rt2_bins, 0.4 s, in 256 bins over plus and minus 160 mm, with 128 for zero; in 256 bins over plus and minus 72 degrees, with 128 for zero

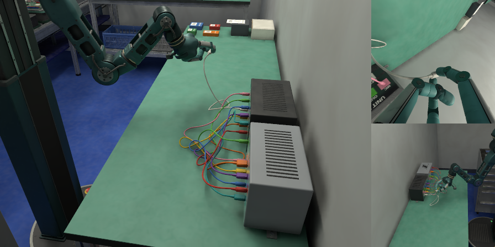R 544 226 1061, 62 68 -39, 15 39 91, 25, tips 0 29 107, 14 8 152, -14 8 153. Base. Camera 660 -893 1488, -15 82 -56, 98 18 -1

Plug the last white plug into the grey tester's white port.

0 159 114 132 138 140 76 238 128 128 128 128 128 128 128 128 128 128 128 128
